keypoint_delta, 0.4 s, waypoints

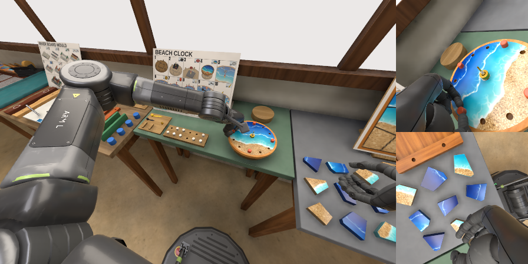R 383 354 147, -6 61 79, 4 79 -61, 20, tips 15 30 125, 21 65 125, 4 65 125, -13 65 121, -27 67 109. L 117 430 364, 3 100 3, -75 4 -66, 4, tips 17 -33 106, 18 -59 108, 6 -45 63, -10 -43 56, -22 -41 51. Base. Camera 1253, -5 75 66, 100 7 0

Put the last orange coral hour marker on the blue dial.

R500500500500497503500504497t500500500i500500500m500500500r500500500l500500500 L499493500496500496503499502t500502500i499498500m500500500r500500500l501501501 B500500500
